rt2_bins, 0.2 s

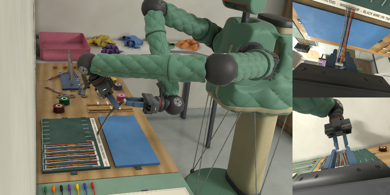R 731 326 957, 99 0 10, 0 -100 0, 32. L 781 326 946, -56 0 -83, 0 -100 0, 26. Base. Camera 1077 1688 1545, -28 -89 -37, -96 26 9

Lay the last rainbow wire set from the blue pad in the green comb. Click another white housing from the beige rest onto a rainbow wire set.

0 129 128 127 128 128 128 205 128 128 128 128 128 128 255 128 128 128
